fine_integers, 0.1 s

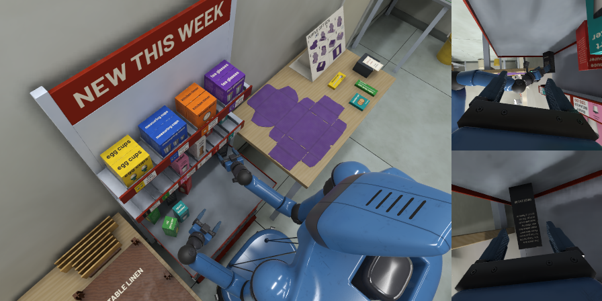R 610 -227 792, 82 -36 -44, 40 91 0, 79. L 416 104 857, 22 -86 -46, 96 13 23, 79. Base. Camera 191 387 2160, 28 -40 -87, -74 -67 7
61005,-22662,79248,4204,19871,-2634,7870,41555,10421,85685,14996,14842,-6485,7861,0,0,0

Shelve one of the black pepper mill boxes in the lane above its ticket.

63469,-23684,78018,4202,19875,-2633,7870,41577,10417,85678,15004,14861,-6484,7861,7,-14,-1
